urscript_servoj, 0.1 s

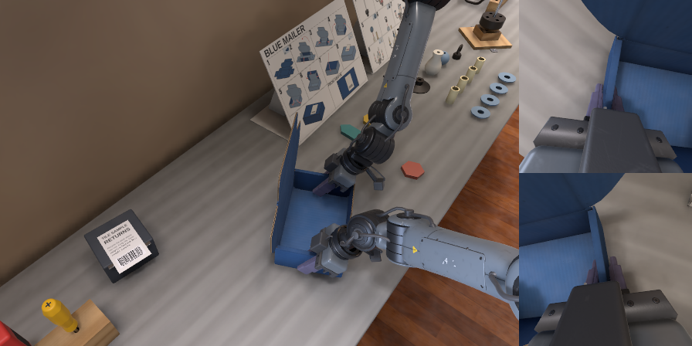R joints 27 20 -109 67 15 -48 96, 329 -94 811, 50 1 -86, 1 -100 -1, 18. L joints -2 20 -63 69 26 -35 48, 328 140 813, 52 2 -85, 2 -100 -1, 13. Torso joints 717. Base. Camera 321 584 1625, 16 -64 -75, -97 -24 -1
servoj([0.4630, 0.3411, -1.8941, 1.1733, 0.2587, -0.8380, 1.6813]) # right
rq_move(207) # right
servoj([-0.0267, 0.3478, -1.0920, 1.2093, 0.4507, -0.6071, 0.8363]) # left
rq_move(219) # left
set_torso([0.717])
set_base([0.000, 0.000, 0.0000])

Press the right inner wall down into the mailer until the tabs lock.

servoj([0.4409, 0.2973, -1.9577, 1.0844, 0.3543, -0.8206, 1.6794]) # right
servoj([-0.0290, 0.3310, -1.1111, 1.1689, 0.4928, -0.5710, 0.8346]) # left
rq_move(232) # left
set_torso([0.715])
